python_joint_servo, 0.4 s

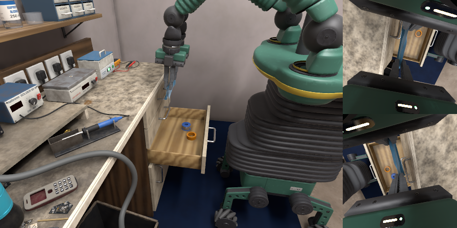R joints 3 53 45 84 -46 56 -35, 541 22 367, 10 0 -99, 99 -1 10, 3. L joints -15 37 -9 98 7 40 -88, 540 132 367, 10 0 -99, -99 1 -10, 9. Torso joints 508. Base. Camera 361 909 713, 18 -84 -52, -98 -20 -2
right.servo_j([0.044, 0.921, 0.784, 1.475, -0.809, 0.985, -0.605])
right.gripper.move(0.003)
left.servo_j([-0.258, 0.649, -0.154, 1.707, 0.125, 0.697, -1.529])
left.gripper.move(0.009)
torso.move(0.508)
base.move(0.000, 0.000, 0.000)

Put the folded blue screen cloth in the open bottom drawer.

right.servo_j([-0.084, 0.942, 0.618, 1.713, -1.023, 0.674, -0.289])
right.gripper.move(0.004)
left.servo_j([-0.210, 0.710, -0.101, 1.996, 0.151, 0.258, -1.563])
left.gripper.move(0.006)
